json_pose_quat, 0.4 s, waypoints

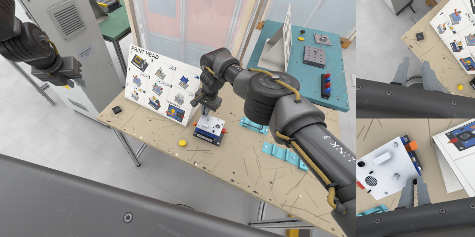R 602 8 962, 0 0 -100, 41 91 0, 8. L 437 464 1194, 36 15 -92, 39 -92 0, 27. Base. Head 14 55. Camera 120 18 1579, 55 14 -82, 25 -97 0
{"right": {"position": [0.602, 0.008, 0.962], "rotation": [0.000, 0.212, 0.977, -0.001], "gripper": 0.008}, "left": {"position": [0.437, 0.464, 1.194], "rotation": [0.040, -0.960, -0.197, -0.194], "gripper": 0.027}, "base": [0.000, 0.000, 0.000], "head": [0.251, 0.961]}

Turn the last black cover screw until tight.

{"right": {"position": [0.602, 0.008, 0.961], "rotation": [0.001, 0.212, 0.977, -0.001], "gripper": 0.023}}
